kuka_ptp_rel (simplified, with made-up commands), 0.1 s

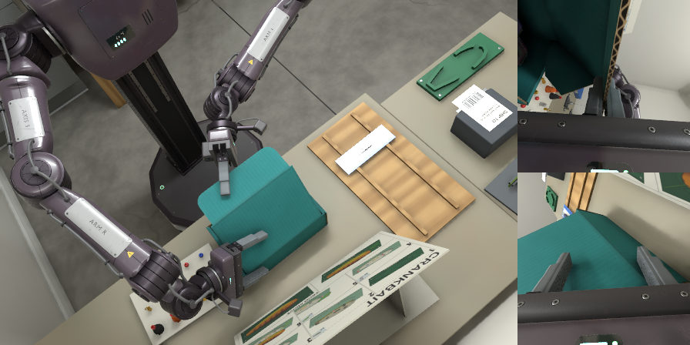R joints 81 29 -104 42 -37 61 -73, 669 -134 106, 6 85 -52, 38 -50 -78, 85. L joints 59 33 -95 111 27 -34 -30, 545 -102 206, 77 -63 -11, 13 -2 99, 2. Torso joints 761. Base. Camera 985 -203 1067, -43 18 -88, 67 72 -17

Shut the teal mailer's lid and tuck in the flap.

L: PTP_REL {A1 -1.09, A2 -1.08, A3 -1.59, A4 -2.05, A5 4.83, A6 3.40, A7 -4.43}
L: GRIP(3.6)
